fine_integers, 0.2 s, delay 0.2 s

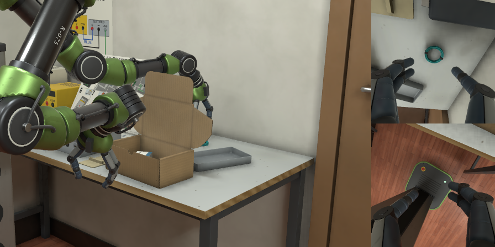R 176 -82 52, 12 25 -96, 57 -81 -15, 58, tips 0 -38 145, 12 37 147, -12 37 147. L 743 58 73, 2 -16 -99, 99 13 0, 73, tips 0 46 146, 12 -45 147, -12 -45 147. Base. Camera -547 -1088 494, 71 67 -24, 69 -72 3
17560,-8243,5197,-27907,-8495,-2790,5796,0,-3824,14531,1151,3692,14671,-1152,3672,14692,74262,5826,7344,19907,22631,-1584,7316,0,4562,14553,1151,-4469,14674,-1152,-4457,14665,0,0,0

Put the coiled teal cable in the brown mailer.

17564,-8216,5164,-27908,-8495,-2790,5786,0,-3831,14525,1152,3729,14675,-1151,3661,14699,74349,5814,4160,19455,23009,-1552,7321,0,4588,14553,1151,-4469,14675,-1152,-4455,14665,10,-5,0
